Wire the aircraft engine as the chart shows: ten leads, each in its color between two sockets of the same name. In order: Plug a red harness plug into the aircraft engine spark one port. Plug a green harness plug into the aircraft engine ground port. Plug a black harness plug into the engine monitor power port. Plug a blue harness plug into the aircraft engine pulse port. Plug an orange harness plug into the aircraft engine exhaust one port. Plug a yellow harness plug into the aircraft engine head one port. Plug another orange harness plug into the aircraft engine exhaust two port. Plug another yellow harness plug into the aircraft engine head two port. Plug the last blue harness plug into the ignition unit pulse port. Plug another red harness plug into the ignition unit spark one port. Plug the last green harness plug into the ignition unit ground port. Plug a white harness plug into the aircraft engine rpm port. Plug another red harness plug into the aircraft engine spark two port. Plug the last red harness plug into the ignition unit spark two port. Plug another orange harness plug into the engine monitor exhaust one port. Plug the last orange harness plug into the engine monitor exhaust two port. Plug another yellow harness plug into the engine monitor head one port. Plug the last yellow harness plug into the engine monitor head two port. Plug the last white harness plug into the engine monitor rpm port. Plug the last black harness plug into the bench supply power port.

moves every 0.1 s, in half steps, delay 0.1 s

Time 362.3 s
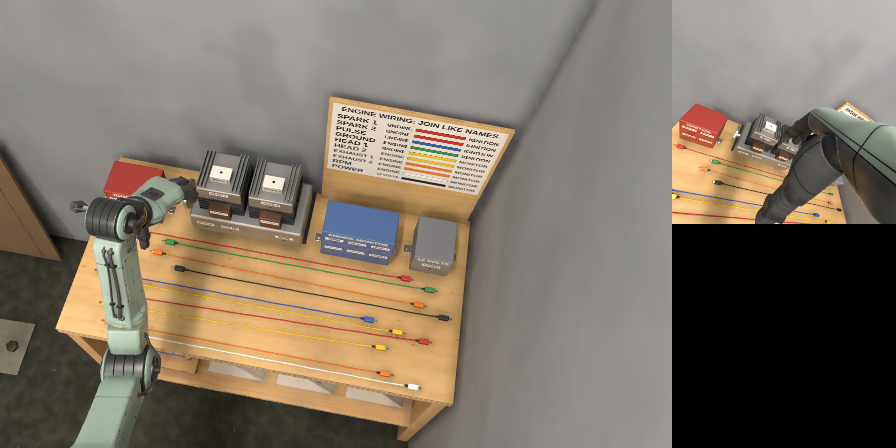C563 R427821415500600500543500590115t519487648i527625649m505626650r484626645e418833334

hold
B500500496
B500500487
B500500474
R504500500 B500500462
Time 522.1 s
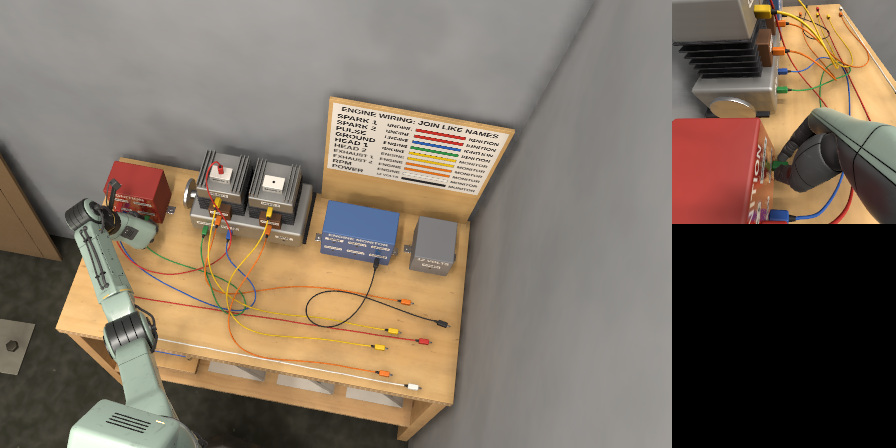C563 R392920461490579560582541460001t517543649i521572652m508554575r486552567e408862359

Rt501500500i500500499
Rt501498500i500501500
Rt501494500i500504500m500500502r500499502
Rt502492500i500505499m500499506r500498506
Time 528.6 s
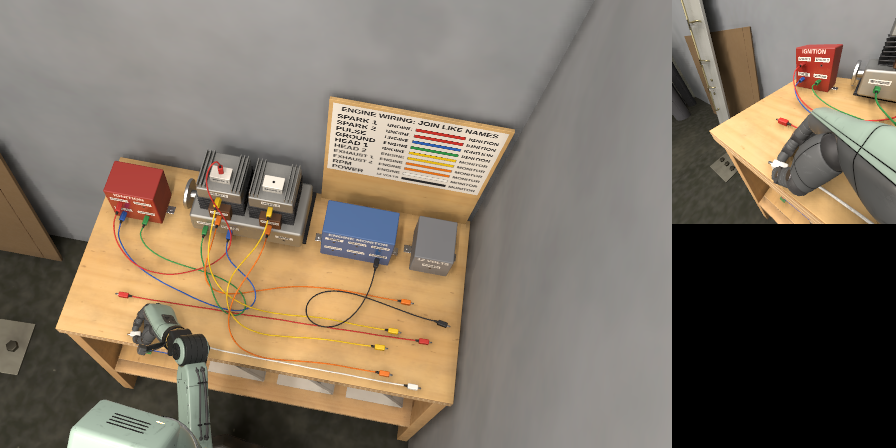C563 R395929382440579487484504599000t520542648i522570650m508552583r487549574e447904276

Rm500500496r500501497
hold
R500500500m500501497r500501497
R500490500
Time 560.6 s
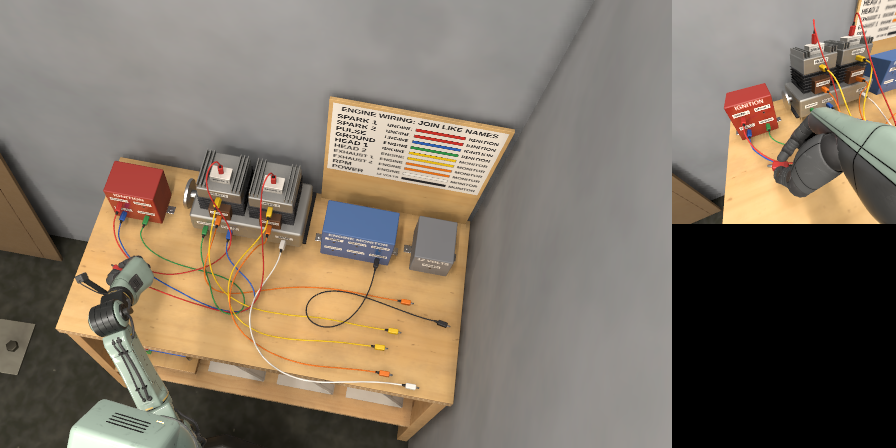C563 R385897417451576543577514563000t518543647i522569649m508554576r486552567e430900310

R499458537494558504500
R500468539494558504500
R499482543493558506500
R500496546493558506500
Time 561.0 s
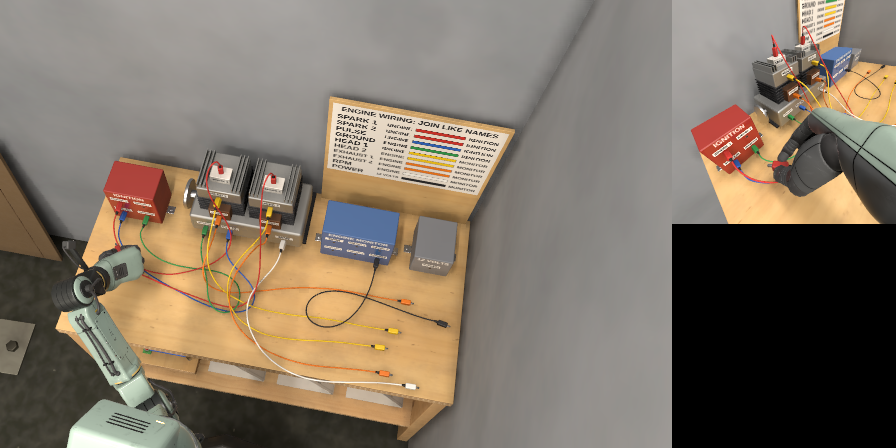C563 R386890427470576558595521523000t519544647i522570649m508554576r486552567e416891325

R500514546494552504500
R500530546494548504500
R502540545496542505500
R504544545496534505500
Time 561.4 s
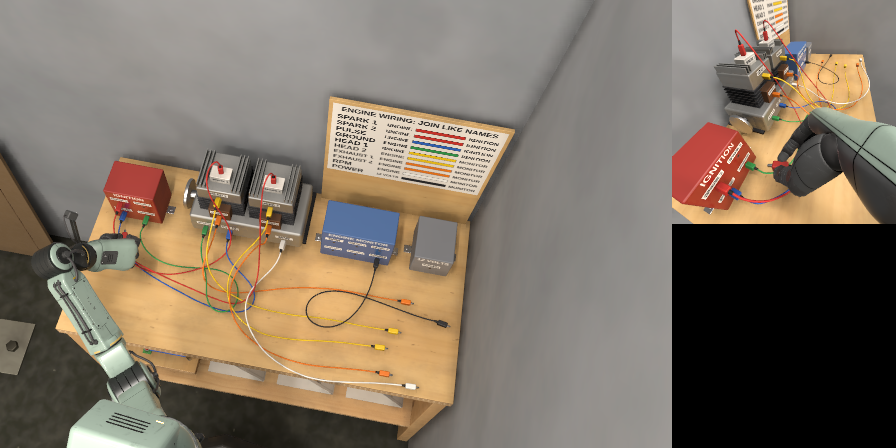C563 R387896437490578562596524485000t519544647i522570649m508554576r486552567e408881338

R504548545497528503500
R506542546497522503500
R507534549499512502500
R509520545499504502500
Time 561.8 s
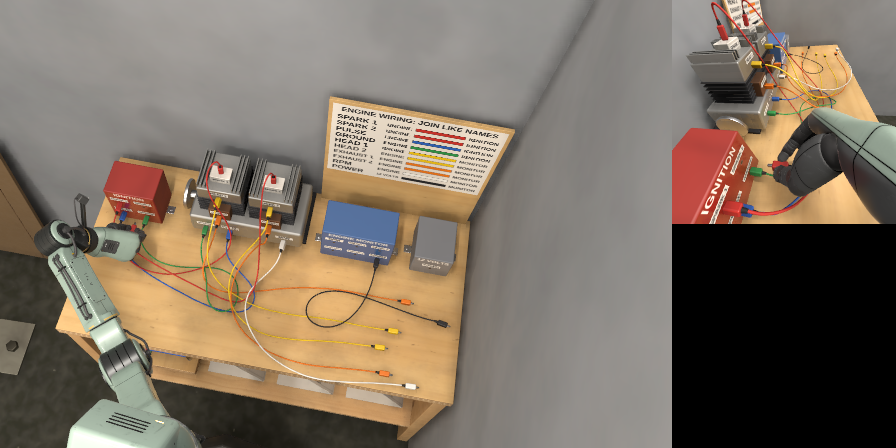C563 R389906448500579562591525468000t519544647i522570649m508554576r486552567e405871348

R507508534
R505500524
R503500519t508529488i506471486
R503500514t507522492i504477491m500500499
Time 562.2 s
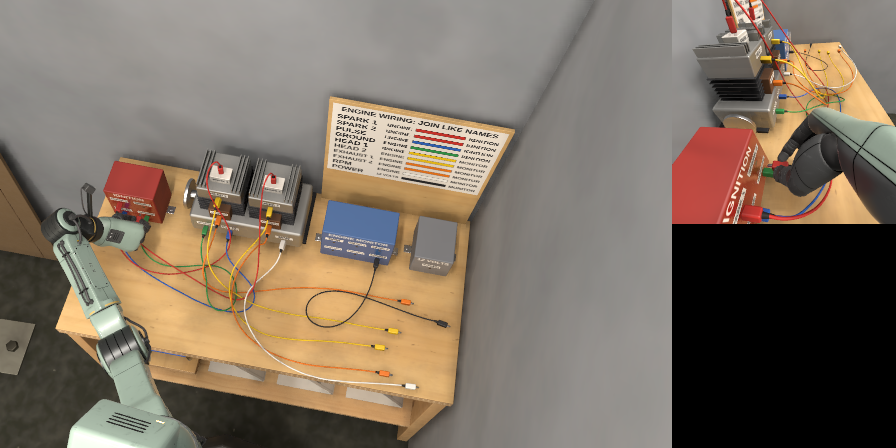C563 R390907454500579561591525468000t519544647i522570649m508554576r486552567e405866353

Rt506514495i502484494m500500498r500501499
R501498503t505512496i502487495m500500499
hold
Rt503512496m500500501r500500501
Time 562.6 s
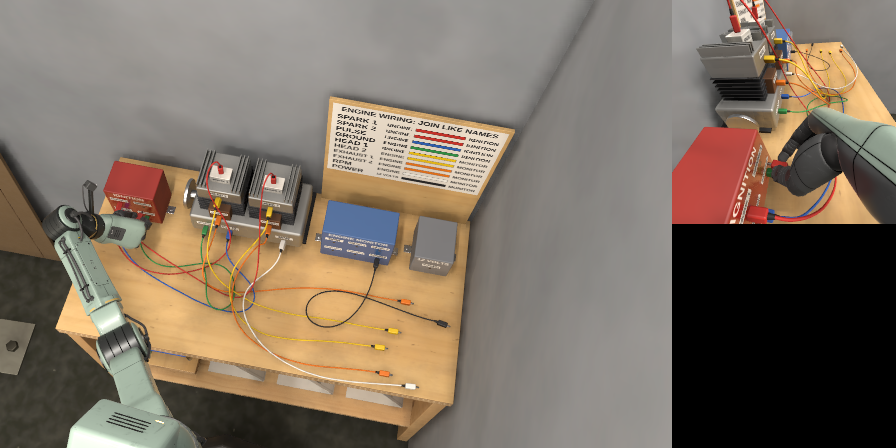C563 R390907455499579561591525468000t522543647i521570649m508555574r486553566e405866353

hold
hold
R501502503503496499500
R502502505505494498500
R502500510504494500500t501512496r500499500
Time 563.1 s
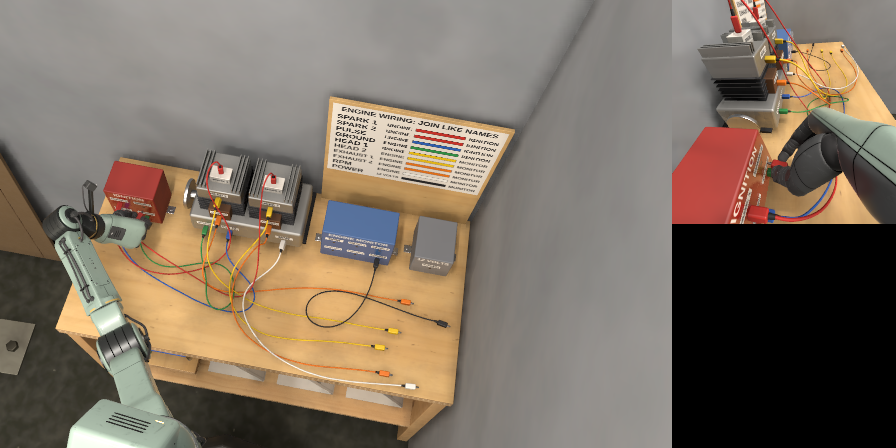C563 R391908456499578562592525470000t522543647i521570649m508554575r486553567e405867352

R503500514
R504500515
R503500514
hold
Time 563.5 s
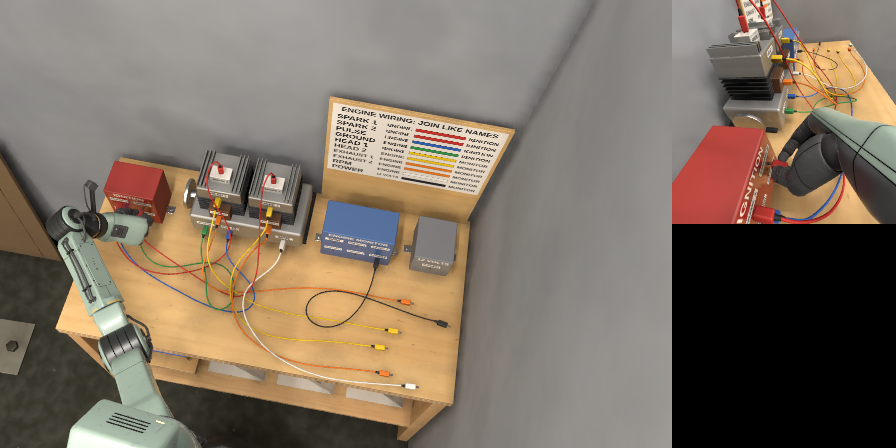C563 R391907459497577563593526473000t521543647i521570649m508554575r486552567e405866354

Rt503516495i503482494
Rt503519494i504479492
Rt503523492i504475490
Rt504526490i505472488
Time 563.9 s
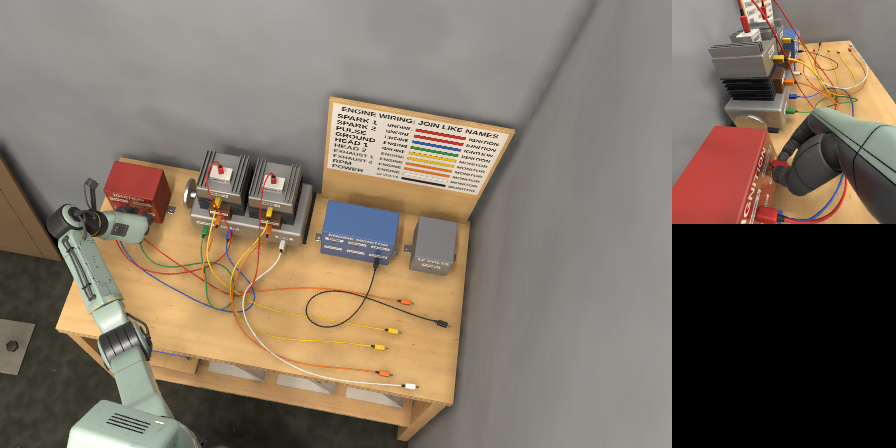C563 R391907459497577563593526473000t521543647i522570649m508554575r486552567e405865354

Rt504529487i506469485
Rt504530486i506467484
R501502507503498499500t504530487
R502502510t504529487i506467484
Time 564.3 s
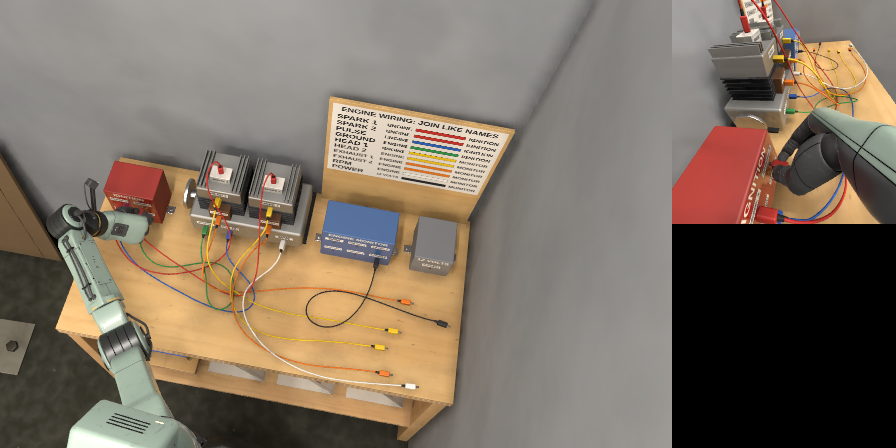C563 R391907459497577564593526473000t521545647i523571650m508554575r486552567e406866354

R503500514
R503500519
R503502519
R503502519502498501500
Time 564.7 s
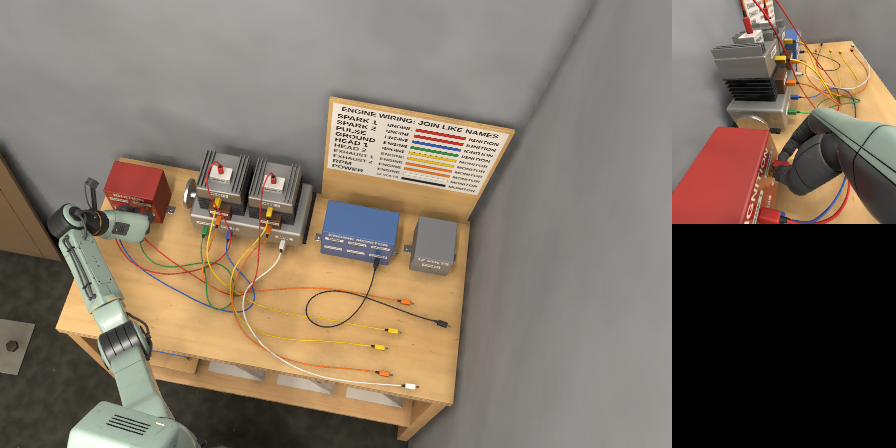C563 R392907461497577564593525473000t519545647i521571649m508555575r486552567e405864355

R502502516
hold
R499502508
R497502501
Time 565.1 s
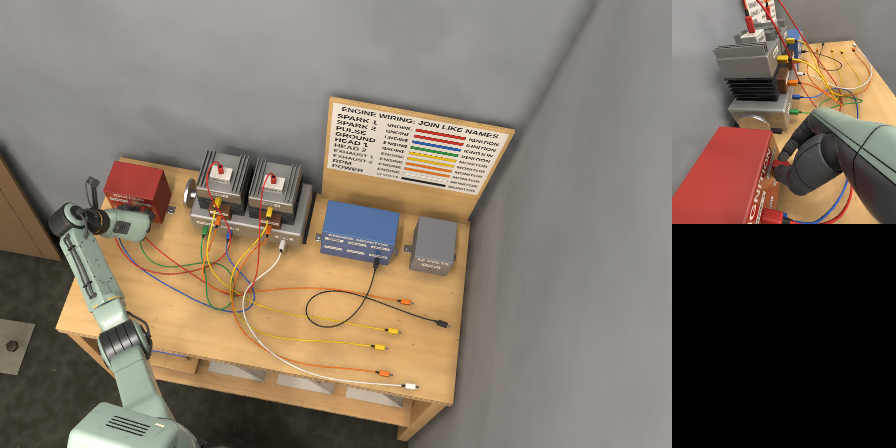C563 R392907461497577564593526474000t519545647i521571650m508555575r486552567e406865355

R498502499
R498500499
hold
hold
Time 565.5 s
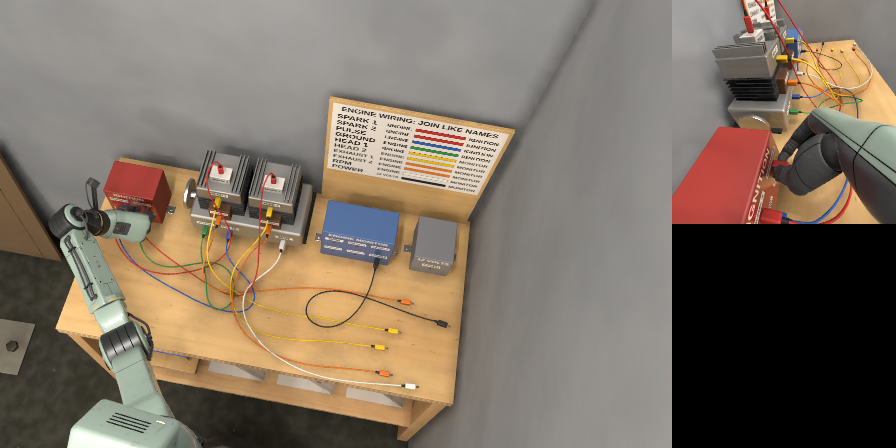C563 R392907461497576565593526474000t520544647i521571650m508555575r486552567e406866354

Rt504519493i504478491
Rt501505499i501494499
Rt500499500i500501500
hold
Rt500499499i500500499
Rt500499500
Rt500497500i499501500
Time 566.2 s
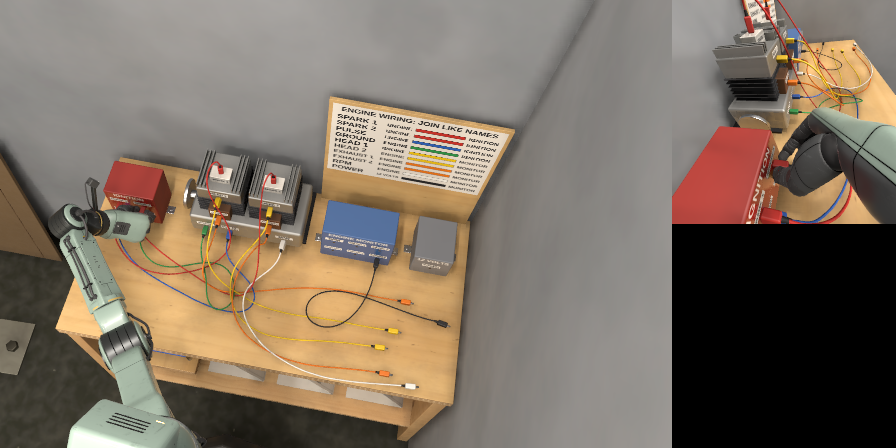C563 R392907461497576565593526474003t519542647i521574650m508555575r486552567e406866354

Rt500498500
Ri500501500
hold
R500496496i500500499
R501484478
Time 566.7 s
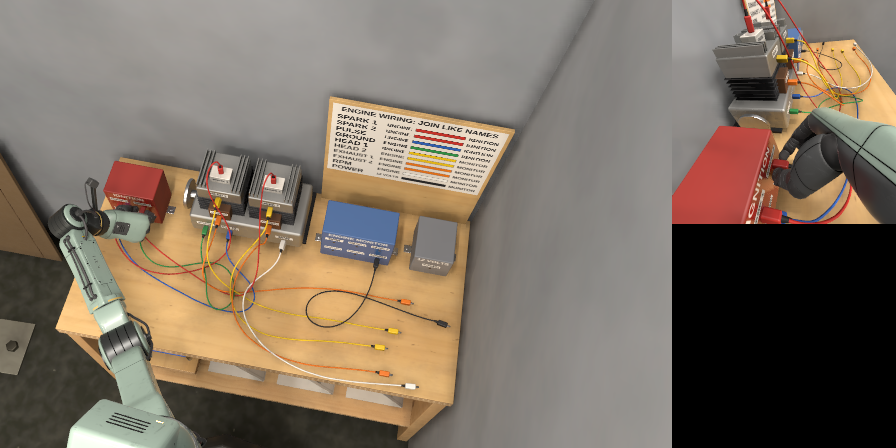C563 R391907461496576565593526474005t519540647i521575650m508555575r486552567e406866354

R501468461
R506450450501498498500t500499500m500499501r500499501
R513436445500498496500t500497501i500500501m500499506r500498506
R529424449501496492500t500497501m500499505r500499507
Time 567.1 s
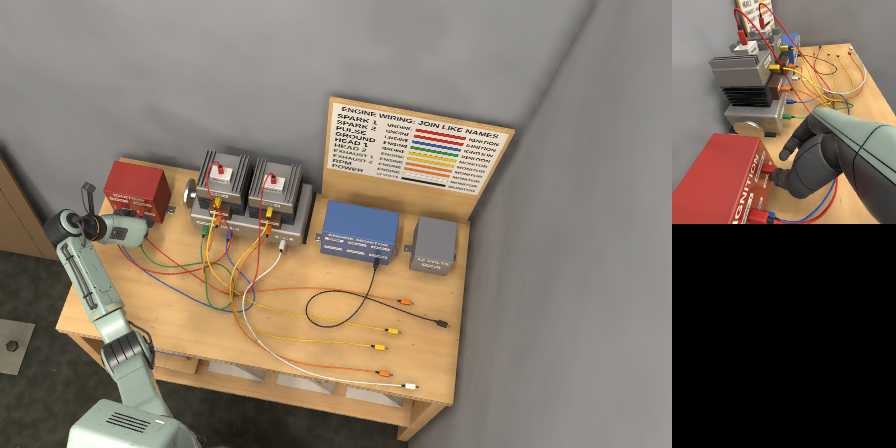C563 R392899451496576565594525476005t519540647i521575649m508554576r486551568e407873347

R547412457504490486500t500497501m500499509r500499507
R562406463503488484500i500501500m500500505r500499506
R570406465503488484500i500501500m499501505r500499505
R574410465502488481500m499500503
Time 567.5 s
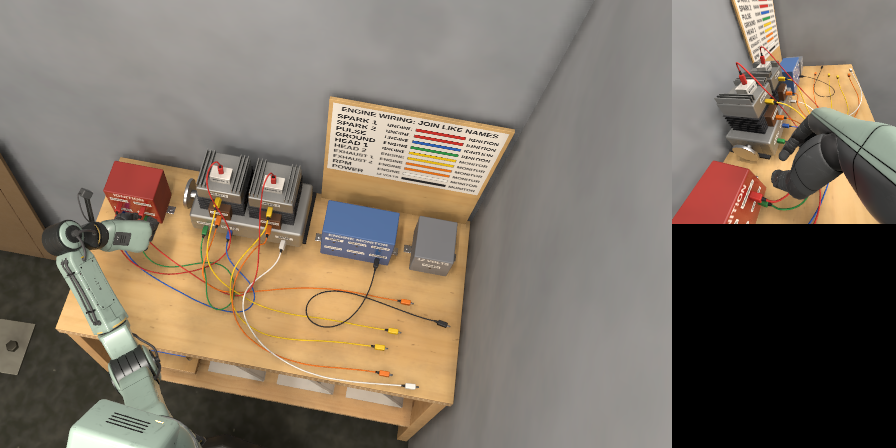C563 R403879442498575566597517484008t519537648i521576650m508553585r487549577e412879343

R579412464500486480500m500500503
R584418467498484480500m500500502
R590422467497484477500m500500502
R597430468495484476500
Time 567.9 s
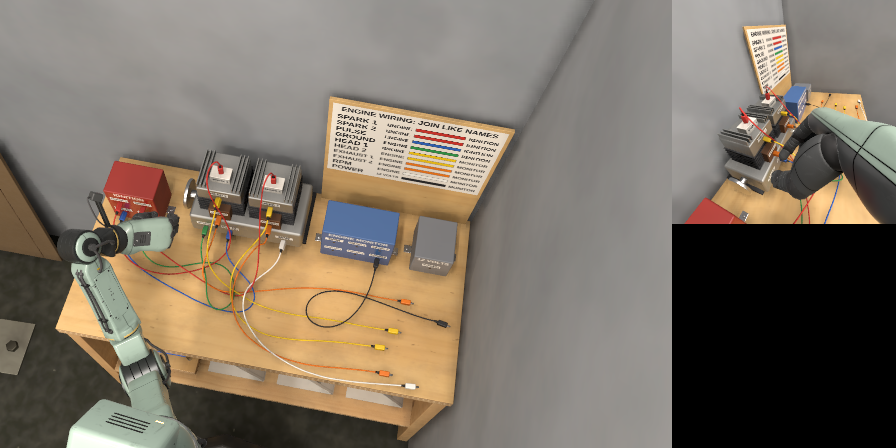C563 R421860434500576566600503496009t519537648i521576650m508553588r487549579e418882343

R603438468491484476500
R607446470489482476500
R610452472487482475500
R612462472485482474500
